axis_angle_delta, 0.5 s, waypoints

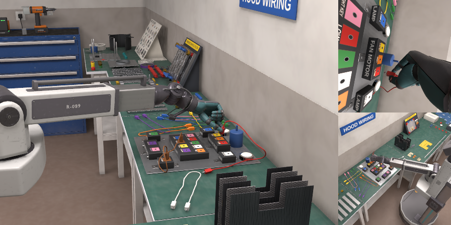R 774 246 96, 55 -55 -63, 71 70 0, 0, tips 15 40 122, 17 62 122, 7 33 70, -8 29 64, -17 31 57. Base. Camera 361 -1213 678, 14 94 -33, 99 -15 0

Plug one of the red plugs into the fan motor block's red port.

position: 0.0 0.0 -0.6; rotation: 0.04 0.98 0.17 0.1; gripper: 0.1; thumb: 0.2 1.6 -0.7; index: 0.1 -1.5 -0.4; middle: 0.0 0.0 0.0; ring: -0.1 0.0 -0.2; little: 0.1 0.0 0.1
base: 0.0 0.0 0.0
